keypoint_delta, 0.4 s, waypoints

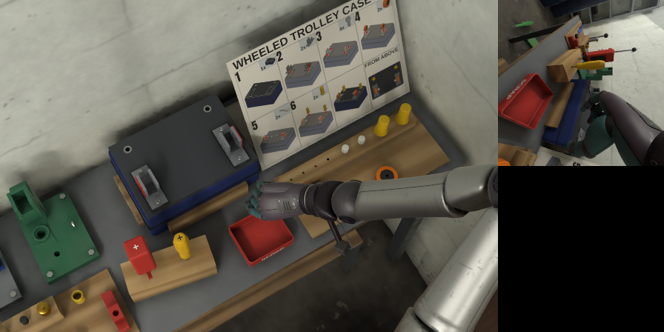R 21 1416 586, -24 74 62, -94 -2 -34, 42, tips 15 8 125, 15 86 126, 6 43 75, -10 40 66, -22 39 60. Base. Camera 2330, -1 91 42, 100 1 0

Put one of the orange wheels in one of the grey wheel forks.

R606629531482448540491451543t500500500i500500500m500500500r500500500l500500500 B500500500
